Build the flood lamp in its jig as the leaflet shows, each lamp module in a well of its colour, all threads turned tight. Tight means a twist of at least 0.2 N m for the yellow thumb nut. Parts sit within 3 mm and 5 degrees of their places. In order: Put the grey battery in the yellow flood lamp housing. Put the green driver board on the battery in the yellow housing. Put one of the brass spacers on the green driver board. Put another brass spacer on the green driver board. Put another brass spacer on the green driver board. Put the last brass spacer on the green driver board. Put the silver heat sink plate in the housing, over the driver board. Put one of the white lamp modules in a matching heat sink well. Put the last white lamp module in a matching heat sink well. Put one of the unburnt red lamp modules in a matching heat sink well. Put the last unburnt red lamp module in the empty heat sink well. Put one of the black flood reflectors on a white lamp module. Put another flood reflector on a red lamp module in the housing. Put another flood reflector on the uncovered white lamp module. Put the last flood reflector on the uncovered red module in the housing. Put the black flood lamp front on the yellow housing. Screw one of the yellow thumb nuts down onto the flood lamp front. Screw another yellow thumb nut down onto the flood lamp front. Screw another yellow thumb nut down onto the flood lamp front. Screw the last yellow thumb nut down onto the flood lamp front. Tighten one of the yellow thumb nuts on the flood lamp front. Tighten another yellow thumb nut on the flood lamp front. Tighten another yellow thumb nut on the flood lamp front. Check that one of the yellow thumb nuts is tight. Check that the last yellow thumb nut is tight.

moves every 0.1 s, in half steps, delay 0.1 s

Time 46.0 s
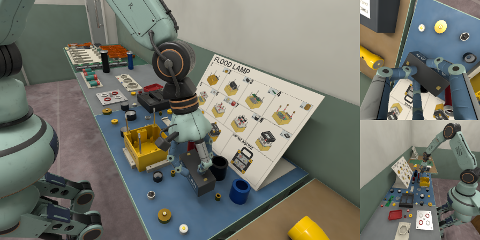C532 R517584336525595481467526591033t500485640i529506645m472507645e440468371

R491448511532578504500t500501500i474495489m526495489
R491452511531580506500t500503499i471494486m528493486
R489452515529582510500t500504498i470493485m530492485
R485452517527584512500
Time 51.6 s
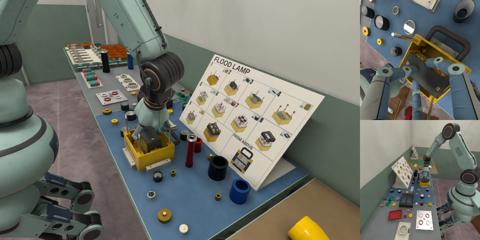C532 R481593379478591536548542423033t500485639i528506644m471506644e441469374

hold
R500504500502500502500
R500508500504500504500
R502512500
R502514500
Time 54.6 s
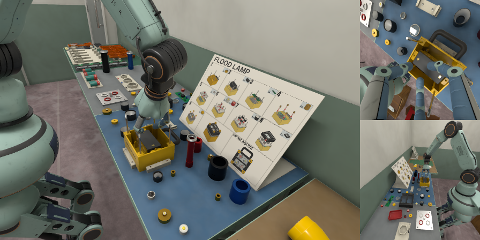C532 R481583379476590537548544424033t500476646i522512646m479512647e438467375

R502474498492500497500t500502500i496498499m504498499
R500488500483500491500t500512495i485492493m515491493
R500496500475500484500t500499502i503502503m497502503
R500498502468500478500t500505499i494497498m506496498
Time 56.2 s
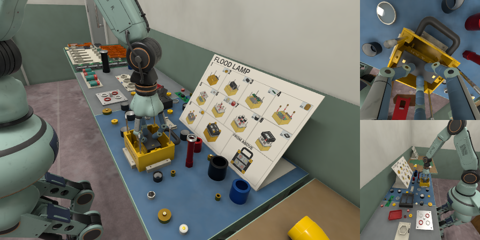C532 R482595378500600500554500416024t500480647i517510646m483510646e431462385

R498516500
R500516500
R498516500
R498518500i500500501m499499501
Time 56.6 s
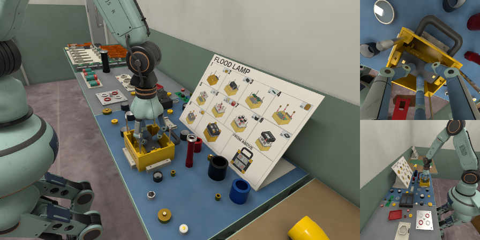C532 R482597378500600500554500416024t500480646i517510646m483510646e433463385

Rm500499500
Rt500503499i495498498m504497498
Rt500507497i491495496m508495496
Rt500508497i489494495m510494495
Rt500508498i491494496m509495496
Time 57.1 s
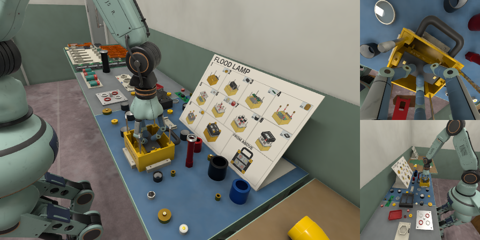C532 R481597378500600501554501416015t500483644i512507644m488507644e433463385

R502508496t500505499m506496497
R502486496t500500501i501500500m500500501
R502456498t500492504i508505504m492505504
R500424500t500488504i513508505m487508505
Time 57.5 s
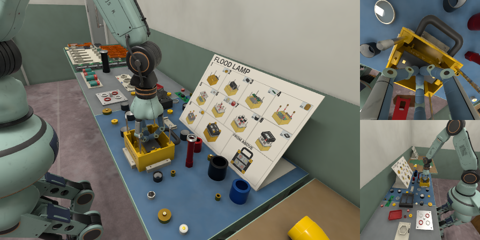C532 R482596378500600500554501416003t500488643i508504642m493504642e433463385

R500410502m488507504
R503426514500496500500
R508448531500490502500
R517470563500482502500
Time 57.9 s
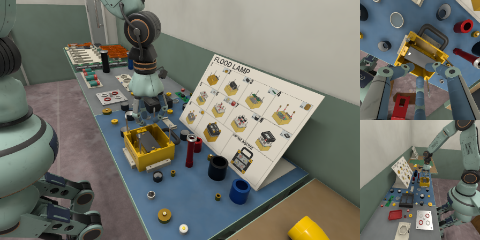C532 R482579380500600500555500417029t500477646i519511646m481511646e421455386

R523484593500476500500
R526488614500472500500
R529488624500472500500
R529488626502470500500
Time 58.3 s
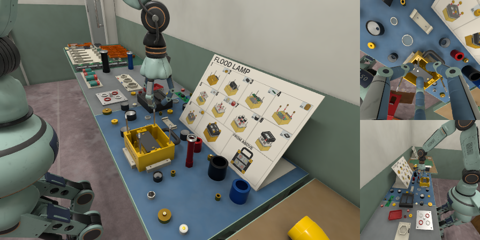C532 R487575401500600499570500428030t500477646i520511646m480512646e421456391

R531490628502468500500
R531494628502468500500
R532496630502468500500
R530502630502468500500
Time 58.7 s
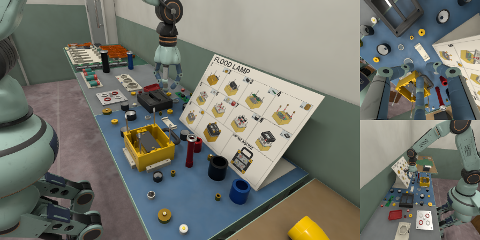C532 R495573429500600499585500447030t500477646i520511646m480512646e426461401

R529512628502468500500
R529528622502468500500
R529544618502468500500
R528558614502470500500
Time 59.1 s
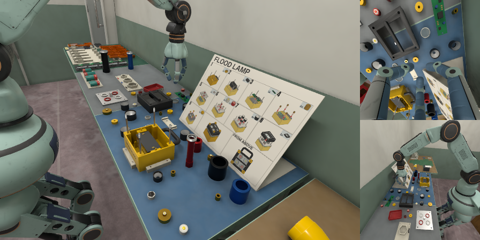C532 R501576457500600499595500469030t500477646i520511646m480512646e435472414

R528568608502472500500
R525572600502474500500
R522570587504476498500
R517560561504482498500
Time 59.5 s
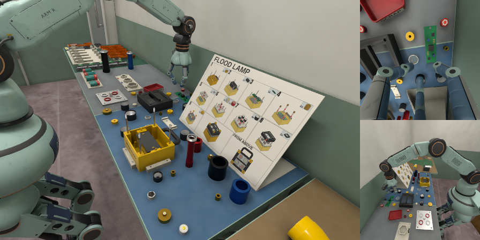C532 R507591480499600499599501489030t500477646i520511646m480512646e443493429

R511548535502490498500
R505528516
R502510504
hold
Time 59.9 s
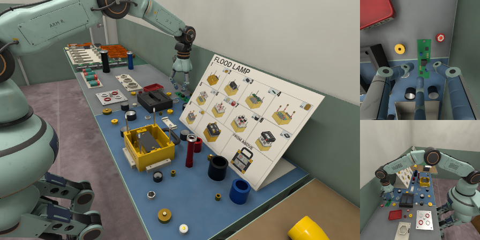C532 R509599487500600500600500496030t500477646i520511646m480512646e446506435

hold
hold
R508510505
R515520511
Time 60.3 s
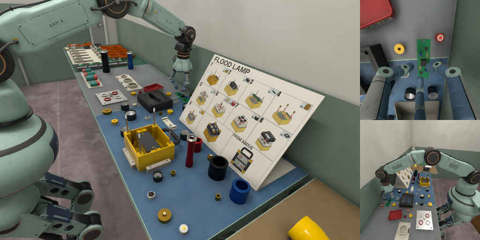C532 R509599487500600500600500496030t500477646i520511646m480512646e446505435

R513532509
R504540504
R500536500
R500526500
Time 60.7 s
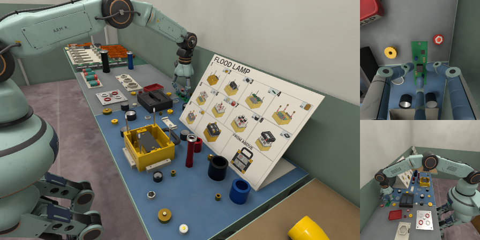C532 R511607489500600500600500496030t500477646i520511646m480512646e448513437

R500516500
hold
hold
hold
Rt500505500i492495500m509495500
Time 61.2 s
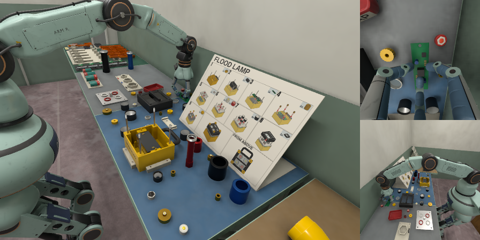C532 R511609489500600500600500496030t500477646i520511646m480511646e449515437

hold
Rt500505500i496498500m504498500
Rt500505500i500501500m499501500
Rt500505500i500501499
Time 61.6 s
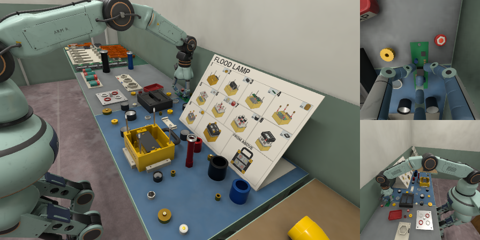C532 R511609489500600500600500496020t500482646i516508647m484508647e449515437

Rt500501499i495498498m504498498
Rt500503498i491495496m510494496
Rt500506496i486492493m514492493
R500488498t500508496m514493494
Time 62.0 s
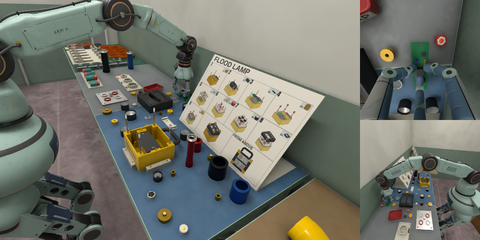C532 R511609489500600500600500496017t500484646i515508646m485508646e449515437

R500466494t500505497i491496496m509497496
R494446478t500505498
R489434453i491495496
R483424431500498502500m508496497
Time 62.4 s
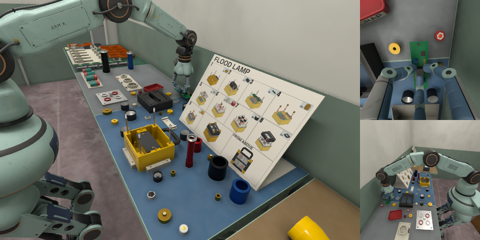C532 R510601485500600500600500496016t500484646i514508646m486507646e448508435

R478416417
R477412409t500507497i490493495m509495496
R475412406498498500500t500508496i489493494m511494494
R477414403i488492494
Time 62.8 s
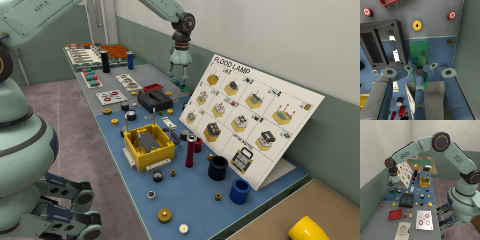C532 R505583467500600501600500497016t500484646i514508646m486507646e442485424

R477418401
R474426396498498502500
R472438390
R471456384
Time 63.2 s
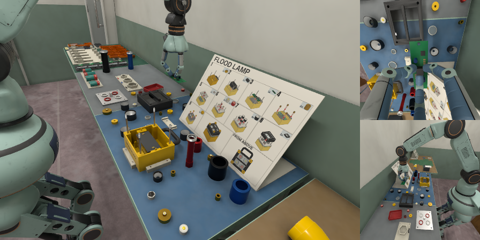C532 R499566445500600501600500499015t500484646i514507646m487507646e431467410

R469474376498498502500
R469492374
R469506374500498500500
R469518376i489492493
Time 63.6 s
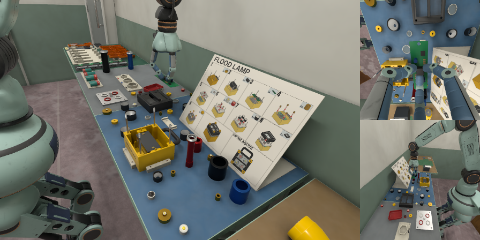C532 R492561418500600501600500500015t500484646i514507646m487506646e421457397

R469526374498498500500
R471532378
R471538384
R475548402
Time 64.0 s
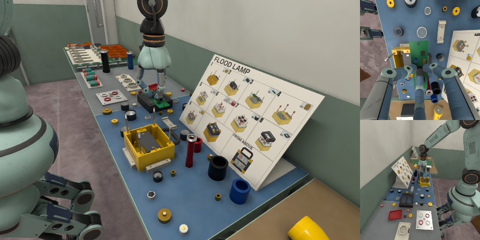C532 R485568391500600501600500501015t500484646i514507646m487506646e415453389

R483562431
R491568461i490491494
R497562484
R500542496
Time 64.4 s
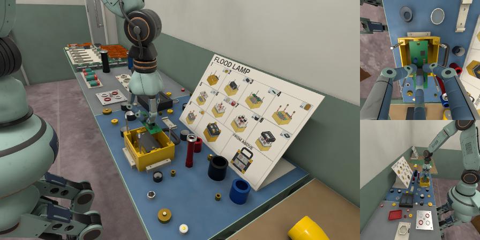C532 R482581378500600501600500501015t500484646i514507646m487506646e420455385

R500518500t500507497i491493495m508496496
Ri492493496m506496497
Rt500506497i493494496m505497497
hold
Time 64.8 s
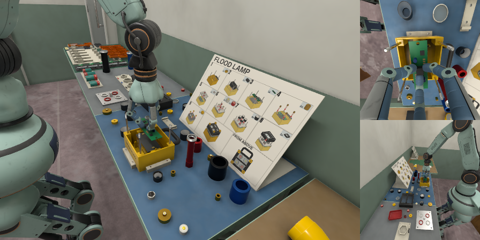C532 R482585378500600500600500501016t500483646i515506646m487506646e424457385

hold
hold
hold
R500518498502504500500
R500536498504508498500
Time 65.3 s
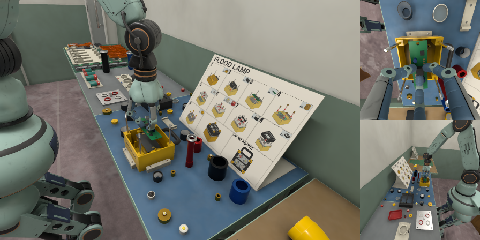C532 R482585378500600500600500501016t500483646i515506646m487506646e424457385

R502538498
R500530498
R498522500
R500516500
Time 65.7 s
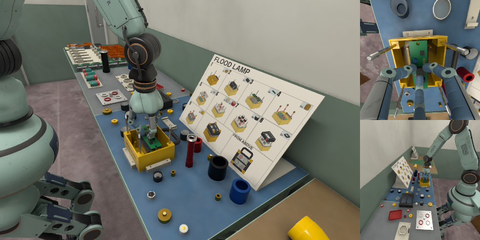C532 R482593377501600502600499498016t500483646i515506646m487506646e429460384

R500514500
R500512500t500507497m505497498
R500508500
hold
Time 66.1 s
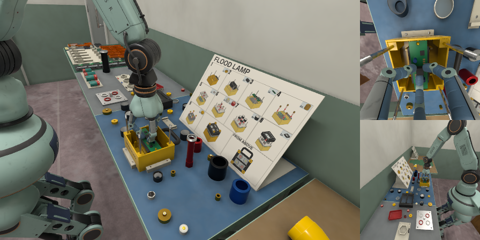C532 R482595378501600502600499498016t500483646i515506646m486506646e431462384

Ri492493495m505496498
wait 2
R500500500t500504499i496496498m503498499
R500498500t500501500i500500501m500501500
Rt500498500i502501500m498501500
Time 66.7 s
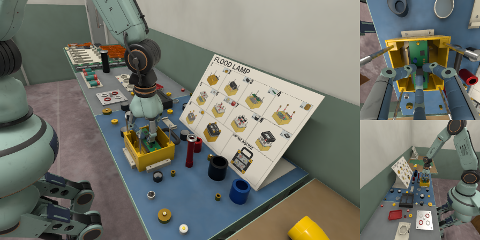C532 R482595378501600502600499498017t500483646i515506646m486506646e432462384

R500494500t500496500i503502500m496502500
R502472500
R506448496502496500500
R520436476502472500500i502502500m498502500
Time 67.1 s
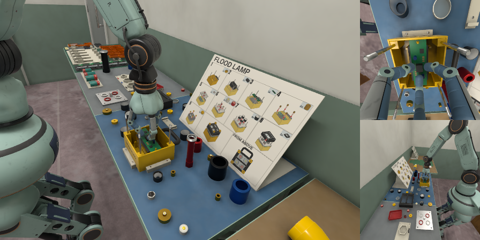C532 R482591377501600502600499498024t500479646i518508647m483508646e430460384

R541436453504446500500m498502500
R563448431506428500500i501502500m499502500
R574468418506418498500m499502500
R567504423506414496500t500499500
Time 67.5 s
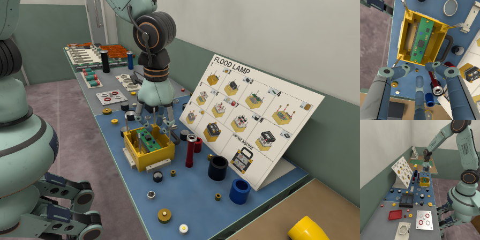C532 R492578366500600506592498540027t500479646i519510647m481510646e427459380

R556540438508412495500
R537576459508416493500
R520600476505426492500
R511592487504448494500
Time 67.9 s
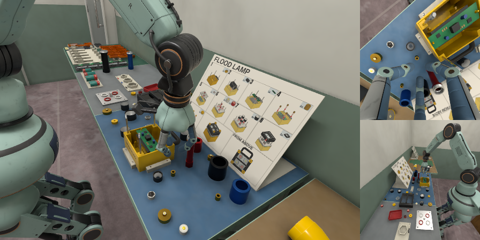C532 R502589354498599511550491586028t500478646i519510647m481511646e440469371

R506566494502470496500
R500536500
hold
hold
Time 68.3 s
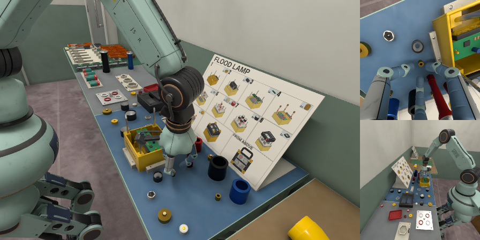C532 R504602353498599512532489594028t500478646i519511647m481511646e448477368

R500500500500500500500
hold
hold
hold
R498516504498500504500t500502500i497499499m502499500
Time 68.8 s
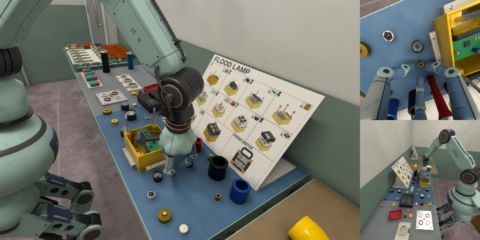C532 R504602353498599512532489594028t500478646i519511647m481511646e448477368

R497532508497500508500t500505498i492496497m506496497
R498536506t500501500i497499499m502499500
R498530502t500504499i494497498m506497498
R498516500t500499501i501500501m499501501
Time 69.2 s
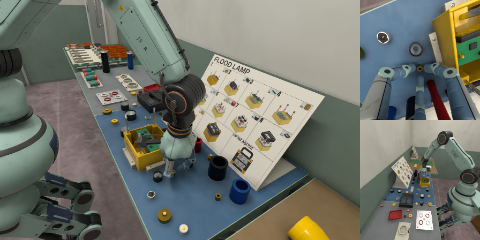C532 R503607354494599511532492594020t500481645i514508645m484509645e451481368

Rt500504499i496497498m504498498
Rt500500501i501500500m500500501
Rt500500501i503502502m498501502
Rt500498501i504503502m497502502
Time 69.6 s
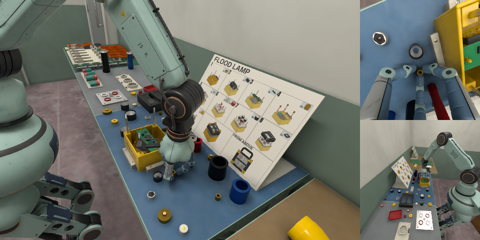C532 R503609354494599511532492594016t500483645i512507644m486508645e452482368

hold
Rt500505500i496498500m504498500
Rt500505500i496498500
Rt500505500
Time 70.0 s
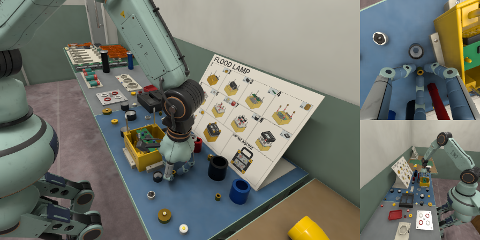C532 R503609354494599511532492594021t500482647i516509646m484509647e452482368

Rt500505500i496498500m504497500
Rt500504500i496497500m504497500
Rt500502499i497498498m503498498
Rt500505497i492495495m508495495
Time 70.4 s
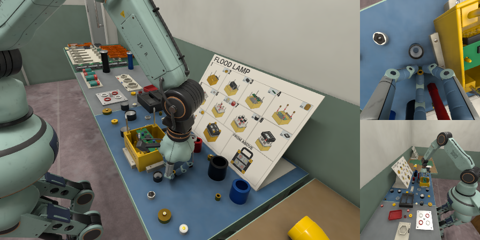C532 R503609354494599511532492594011t500487647i512507647m488507648e452482368

Rt500509494i487493491m513492491
R500498500t500510495m513493492
R500478500i489494493
R500456500t500509495i489495494
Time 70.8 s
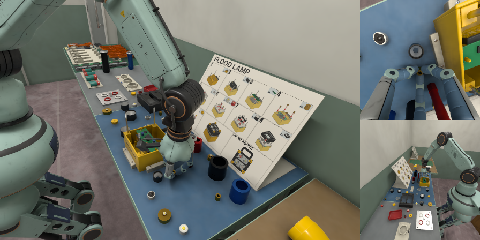C532 R503608354494599511532492594008t500488646i510506645m489506646e452482368

R500432500
R500414500
R498396500
R494386504500498502500
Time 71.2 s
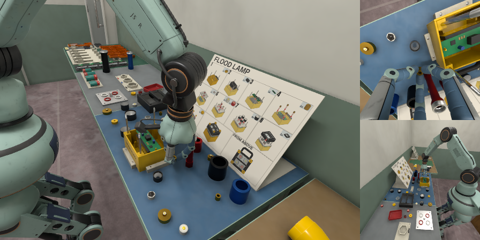C532 R503592354494599510532492594008t500488646i510506645m489506646e446474370

R477392516500492502500
R458408531500482500500
R434438551498456500500
R413466567498432500500
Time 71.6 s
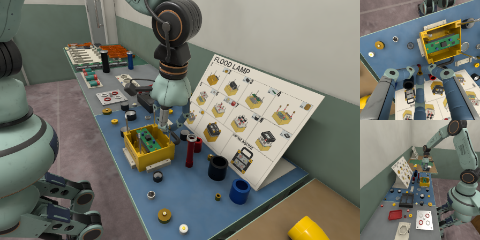C532 R496570359494599509521492597008t500488646i510506645m489506646e433462374

R405488573500424502500
R407500569500428502500
R416506562500450502500
R424508556502476502500
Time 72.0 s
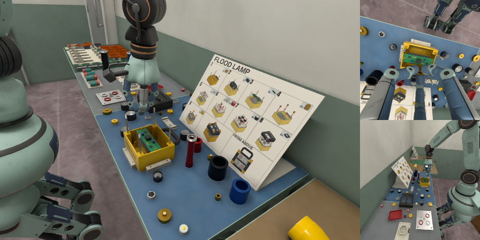C532 R476568374490599504469494595008t500488646i510506645m489506646e416453383

R441508544502492502500
R458506531
R477504518
Ri490495495m513492492
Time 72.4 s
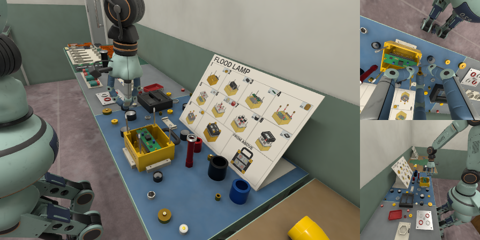C532 R464569383489599503463493593008t500488646i510506645m489506646e407450386

hold
hold
hold
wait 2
R500514500502500494500
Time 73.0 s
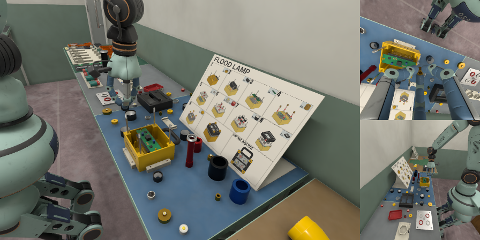C532 R464569383489599504463492593009t500488646i510506645m489506646e406449387

R498528500501500488500
R498528500501500490500
R500522500
R500520500
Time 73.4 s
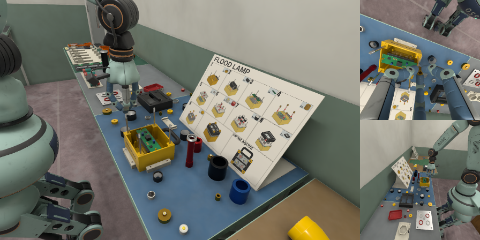C532 R464574383495600505463494593009t500488646i510506645m489506646e406450386

R500518500
R500526500
R500536500
R500544500
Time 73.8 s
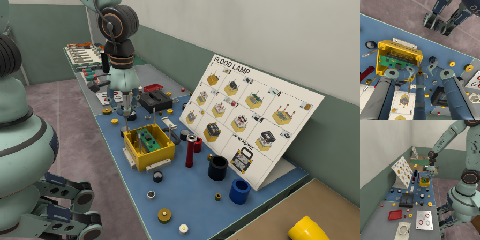C532 R464579383495600505463494593009t500488646i510506645m489506646e410451386

R500544500
R500544498
R498542498
R498534500
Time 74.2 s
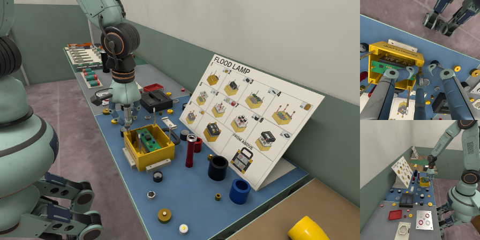C532 R464589383495600505463494593009t500488646i510506645m489506646e419454386

R500524500
R500512498
hold
hold
